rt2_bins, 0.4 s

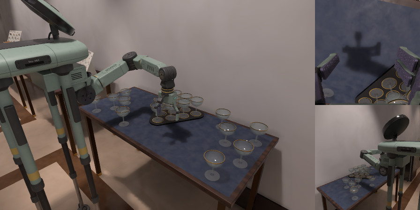R 499 -390 160, 0 1 -100, -16 99 1, 106. Base. Camera -243 -1039 714, 64 63 -44, 69 -73 -3

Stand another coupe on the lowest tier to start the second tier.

0 113 103 122 128 128 128 29 128 128 128
